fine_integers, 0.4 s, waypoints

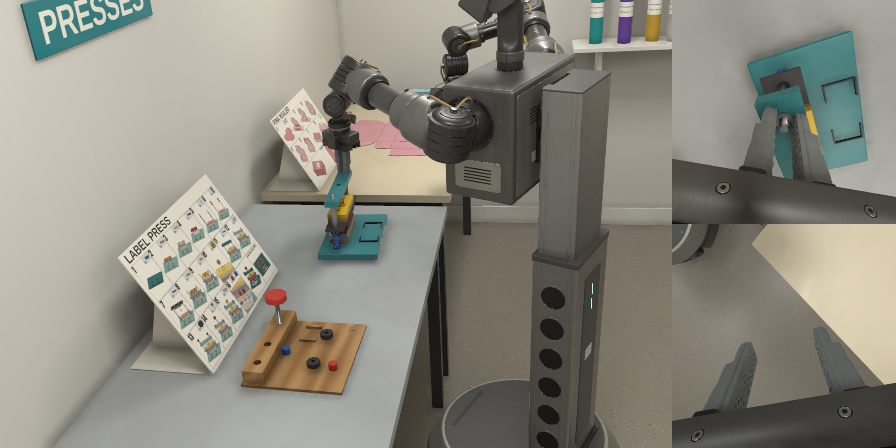R 461 -470 991, 0 0 -100, 99 -13 0, 52. L 607 -29 974, 0 0 -100, -100 4 0, 15. Base. Camera -687 1573 1759, 58 -69 -43, -79 -61 -9
46068,-46981,99133,23604,20676,-14,5185,60705,-2856,97404,21706,-22694,-1,1496,0,0,0

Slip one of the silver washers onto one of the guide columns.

46069,-46989,99123,23604,20676,-17,5185,60704,-2897,97384,21701,-22697,-11,2896,-3,0,-1
